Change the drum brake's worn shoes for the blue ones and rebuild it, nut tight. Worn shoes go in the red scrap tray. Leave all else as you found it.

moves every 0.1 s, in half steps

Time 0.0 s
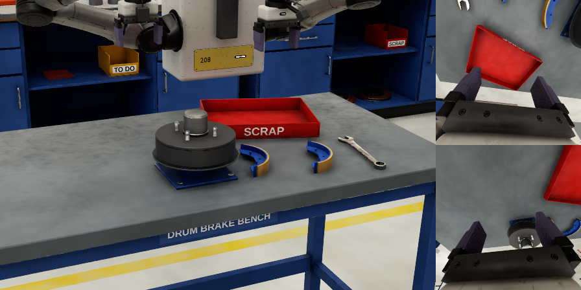C521 R451605701500600500591500541094e377583726 L543608706500600500408500460094e607574754

hold
hold
R500502500e498498500 L500502500e502498500
Re498494500 Le504494498
Re496490498 Le504490498
Re496488498 Le506486496
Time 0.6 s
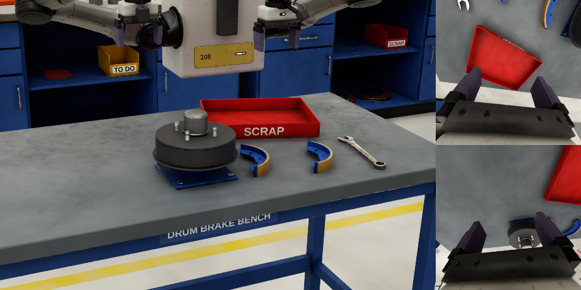C521 R451605701500600500591500541094e377582726 L543608706500600500408500460094e608573754

Re494486498 Le506484496
Re494482498 Le506482496
R500502500e494482498 Le506482496
Re494480498 Le506480496
Re494478500 Le506480496
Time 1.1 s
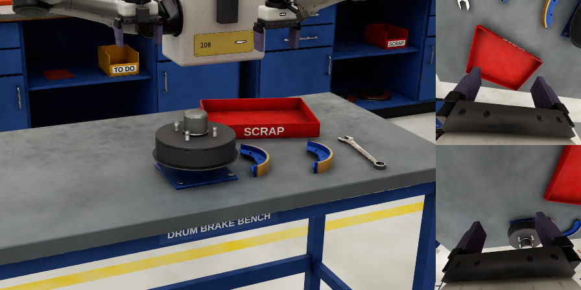C521 R451605701500600500591500541094e375577726 L543608706500600500408500460094e609568753

Re494478500 Le506480496
Re496480498 Le506480496
Re496478498 Le504478496
R500500500e496476500 Le504480496
Re496480500 L500500500e504484496
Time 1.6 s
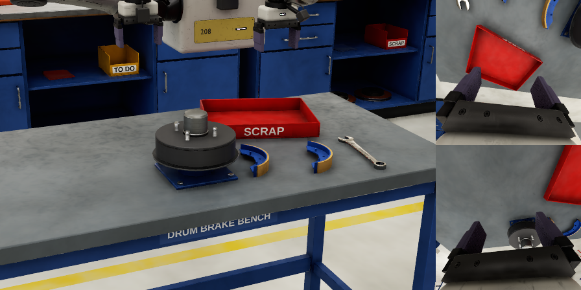C521 R451605701500600500591500541094e374571726 L543608706500600500408500460094e611563752

R500498500e498484500 Le504486496
Re498486500 L500498500e502488498
Re498490500 Le502492498
hold
hold
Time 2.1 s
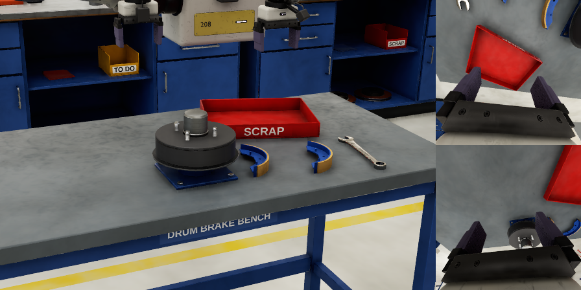C521 R451605701500600500591500541094e374568726 L543608706500600500408500460094e611560751

hold
hold
hold
B500494500
B500483500
B500470500
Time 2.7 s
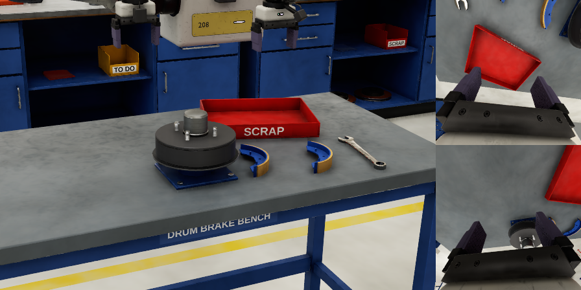C521 R448605700500600500591500541094e371568725 L540608705500600500408500460094e609560750

B500458500
B500449500
B500441500
B500436500
B500434500
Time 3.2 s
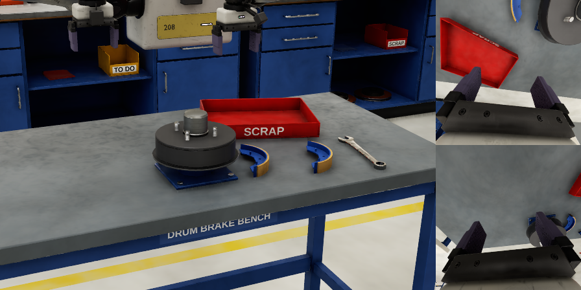C521 R420605687500600500591500541094e346568713 L512608692500600500408500460094e583560739

B500436500
B499439500
B499446501
B500454501
B501465500
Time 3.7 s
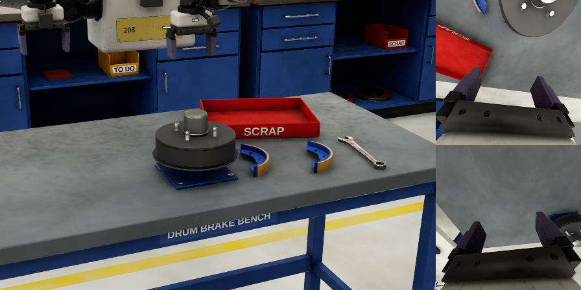C521 R395605676500600500591500541094e318568701 L486608682500600500409500460094e555560727

B500478500
B499491500
hold
hold
hold
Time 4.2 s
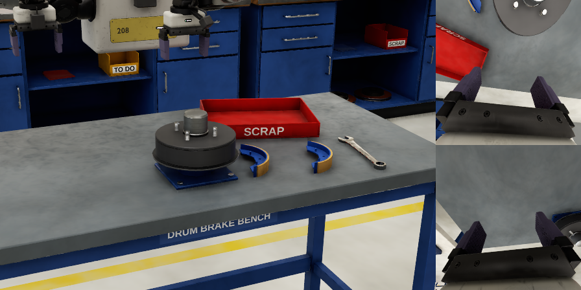C521 R390605674500600500591500541094e313568699 L482607679500600500409500460094e550560724

hold
hold
hold
hold
hold
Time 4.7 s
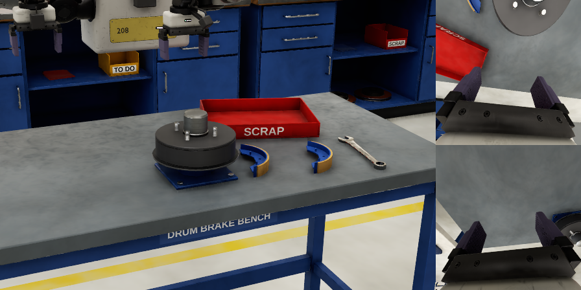C521 R390605674500600500591500541094e313568699 L482607679500600500409500460094e550560724

hold
R524500492500500500480e519480481 L521504509
R551498484500498500500e539462459 L545506517
R580496474500486500500e566444439 L576510525
R602496469500476500500 L594514532
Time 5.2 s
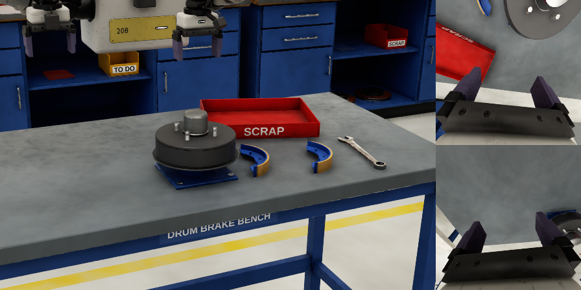C521 R402604670500600500589500546090e320561691 L493609683500600500409500460094e557562730

R618496464500466500500 L607518537
R624496461500458498500 L613518540
R626496461500450498500 L617518542e573518591
R626496461500446498500 L615518542e565516594
R628498461500444500500 L615516542e557516596
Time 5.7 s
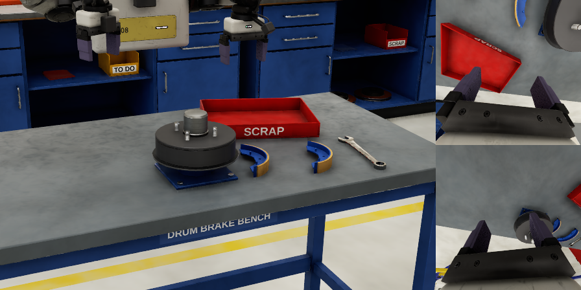C521 R435603660500600501562500579074e351547673 L523614694500600500408500460094e577567752

R625500459498442500500 L613518542
R625502459498438498500e624500465 L605516537
R625504459500436498500e624508471 L590514532
R625508459500432498500e627518477 L566510523
R623512459498430500500 L545506515
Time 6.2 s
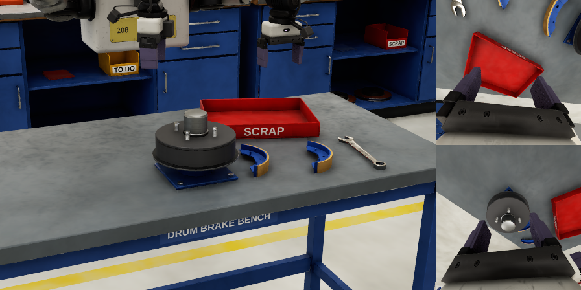C521 R465605650500600501515499599074e385548664 L545617702500600500409500460094e586572773

R620520462498428500500 L523504508
R608526464498430498500
R580538472498444498500
R551544480498462500500e556534502
R523546488498482500500e528524500
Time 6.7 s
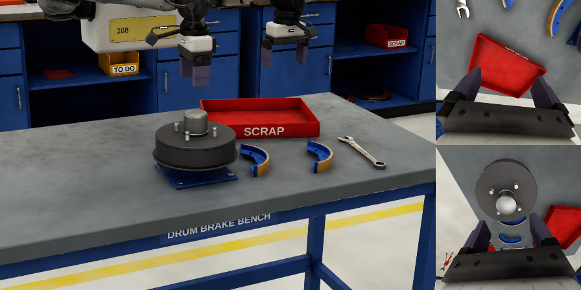C521 R490614642499600500461499592074e411559662 L548618703500600500409500460094e587572775

R506538494e508518497
R498522496e498512496
R498508498500500500500e498506498
Re498498500
hold
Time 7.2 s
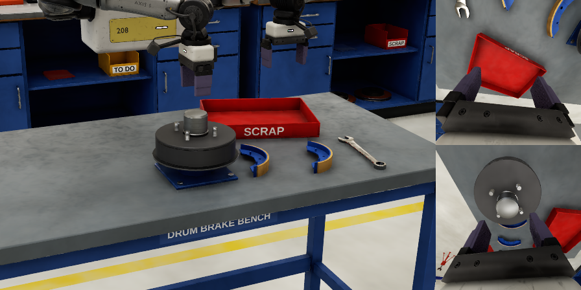C521 R490618642500600500460500592074e412562662 L548618703500600500409500460094e587572775

hold
hold
R500522498
R500546496
R498566496
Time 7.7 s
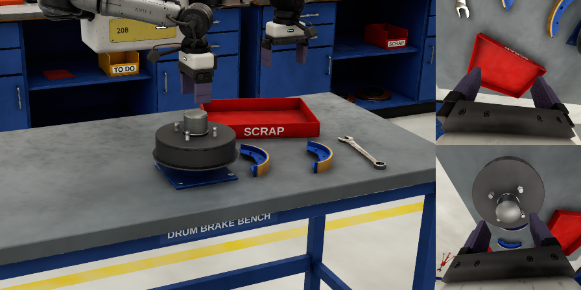C521 R490625641500600500460500592074e412564661 L548618703500600500409500460094e587572775

R498568498e504530496
R500564500
R502552500
R500536500
R500522500
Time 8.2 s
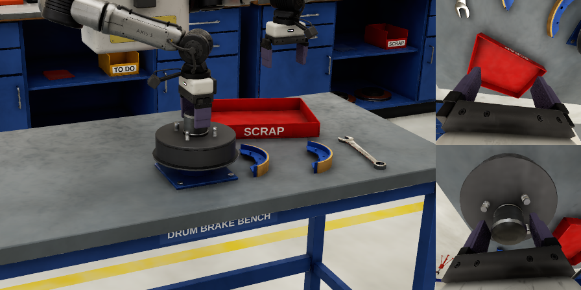C521 R490638641500600500460500592074e413572660 L548618703500600500409500460094e587573775

R500510500
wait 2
R500500500500500500460
R500500500500500500460
R500500500500500500460
hold
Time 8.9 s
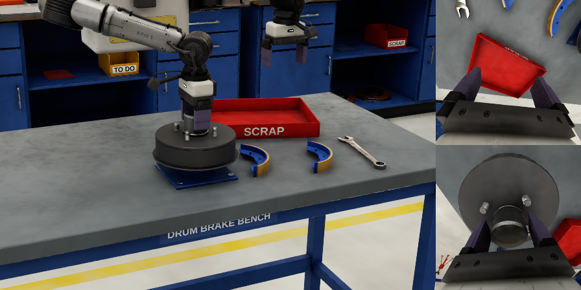C521 R490639641500600500460500592066e414573660 L548618703500600500409500460094e587573775

R500500500500500500460
R500500500500500500460
R500500498500500500490
R500500498500500500490
R500500498500500500490
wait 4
R500492498
R500484498
R500474498
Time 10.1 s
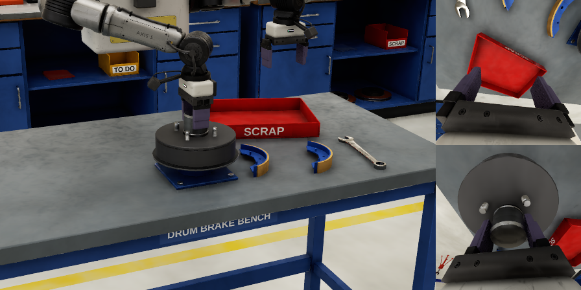C521 R490639642500600500460500592057e413573660 L548618703500600500409500460094e587573775

R500462498
R500456500 L500500498
R498446500e494466504
R489448491
R476460478
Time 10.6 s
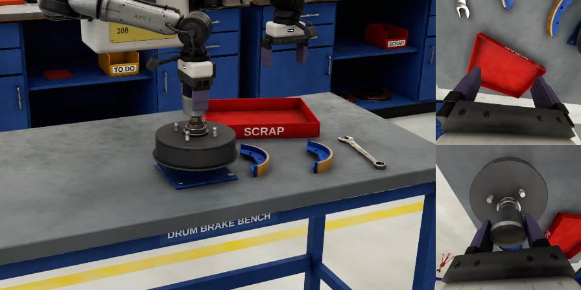C521 R489627641500600500460500592057e412566661 L548618703500600500409500460094e587572775

R453484457
R432504439
R419528427e439516488
R416544424e447526488
R419562427e451536489
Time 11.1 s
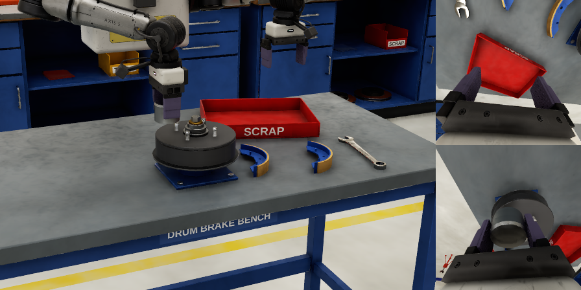C521 R472629625500600500460500592057e399569658 L548618703500600500409500460094e587572775

R423574431e461542491
R434590438
R444598450
R462602467
R477598480e504558500
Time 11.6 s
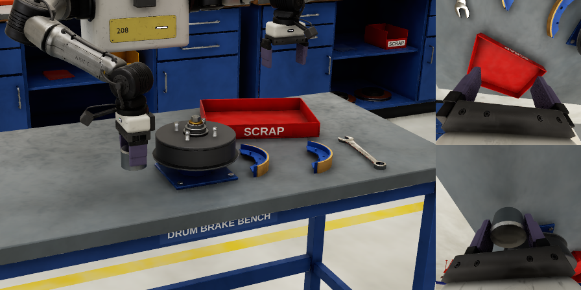C521 R455653610500600501460499592057e392583656 L548618703500600500409500460094e587572775

R489582491e512542501
R498558496
R500534498
R502518500500500498517
R500508500
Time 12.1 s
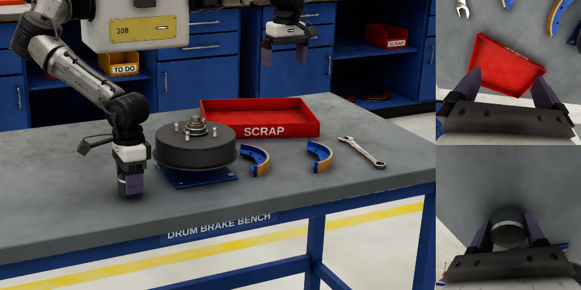C521 R454667609500600500460500592057e395591657 L548618703500600500409500460094e587573775

R500502500
hold
hold
hold
hold
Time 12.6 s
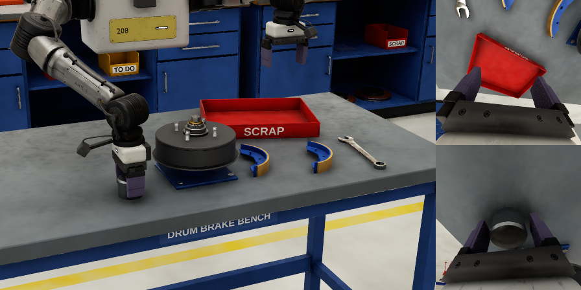C521 R454668609500600500460500592074e395592657 L548618703500600500409500460094e587573775

hold
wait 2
R500476500
R502450500500502500460
R506422504498516500460
R513410513500534502460e494444498
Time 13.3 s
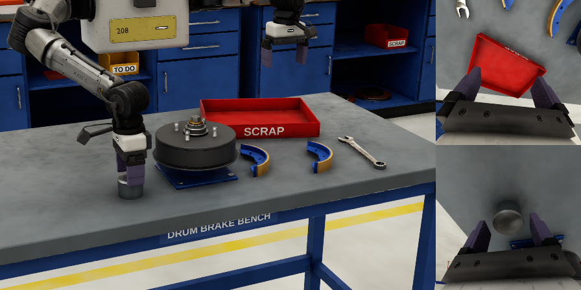C521 R454658609500600500464500593074e392586656 L548618703500600500409500460094e587573775

R528408526500566500500e504436500
R543418537500594500500e514442503
R551428545502610500500e523446506
R554436548502614500460e527450508
R554442548500614500466e531450510
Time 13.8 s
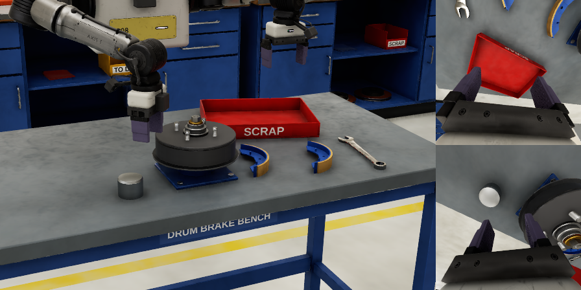C521 R465637619500600500544500590055e396571657 L548618703500600500409500460094e587572775

R554448548500614500500e535454512
R554454550502614500500e537456513
R554458548502614500500e539458515
R554462548500614500500e541460517
R554466548500614500500e544460521
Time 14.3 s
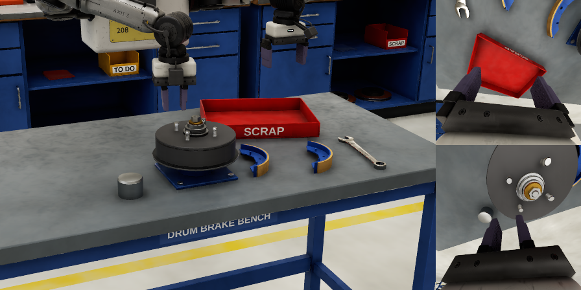C521 R480625632500600500600500507030e406559661 L548618703500600500409500460094e587572775

R549474545500612500500e544464521
R545482539500604500500e542470521
R534496530500580500500
R521510521500552500500
R509524509500526500500
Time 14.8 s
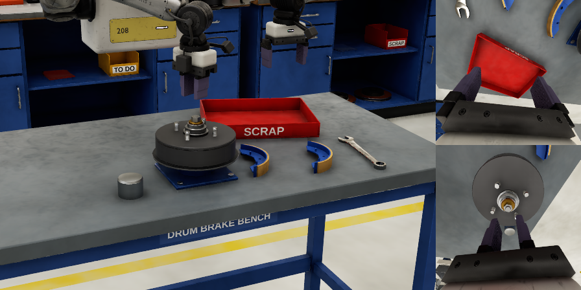C521 R490622641500600500574500433030e415553666 L548618703500600500409500460094e587572775

R502532502
R500524500
hold
hold
hold
hold
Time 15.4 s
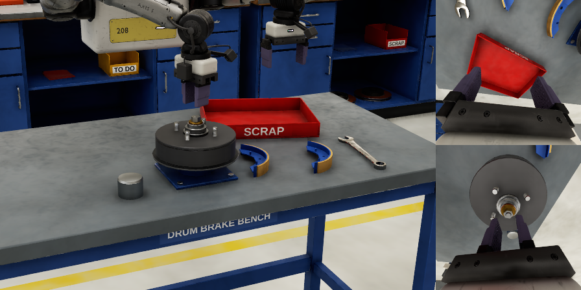C521 R490627641500600500572500431030e416555665 L548618703500600500409500460094e587572775

R500518500500486500500
R502536500500474500500
R502544502500480500500
R502540502500490500500e508518497
R500530500e506510500
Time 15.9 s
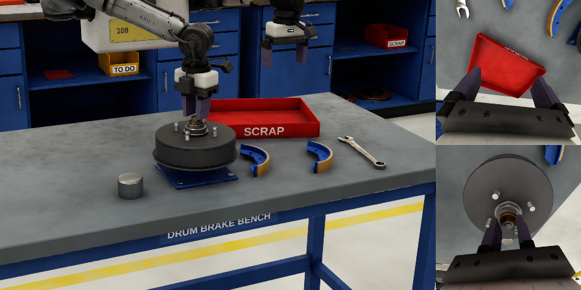C521 R491635642500600500581500441030e417560664 L548618703500600500409500460094e587572775

R500518500
R500508500
hold
hold
R500500500500500500470
hold
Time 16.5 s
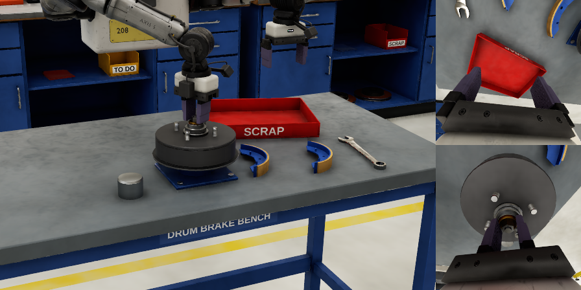C521 R491637642500600500581500441030e418561664 L548618703500600500409500460094e587572775

hold
hold
hold
hold
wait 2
R500500498500472500500
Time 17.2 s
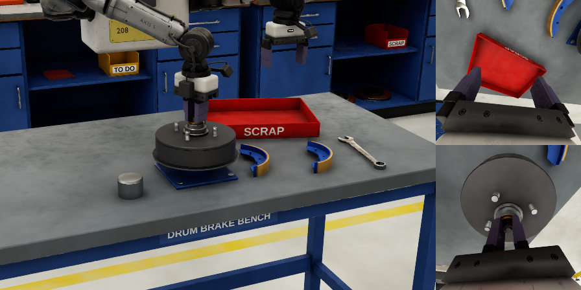C521 R490637642500600500582500443018e418561664 L548618703500600500409500460094e587572775

R500500498500442500500
R500500498500412500500e492514495
R500500498500392500500
R502500498500384500500e492516495
R502500498500382500500
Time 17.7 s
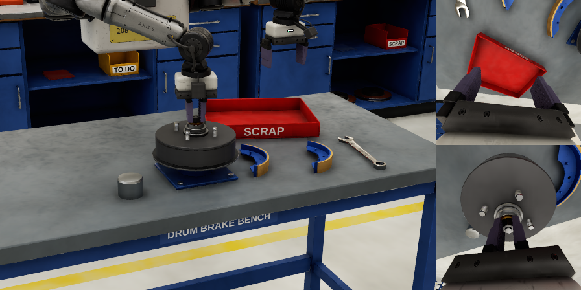C521 R490637642500600500596500527018e416565662 L548618703500600500409500460094e587573775

R502500498502380500500
R502500498502380500500e494518494
R502500498500380500500
R502500498500380498500e496512496
R502500500500382498500
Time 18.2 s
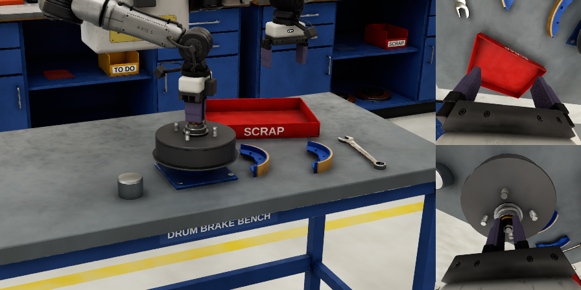C521 R490637642500600500521500598018e414569661 L548618703500600500409500460094e587572775

R502500500500382500500
R502500500500380500500e496516496
R502500500500380500500
R502500500502382500500e498512498
R502500502502382500500
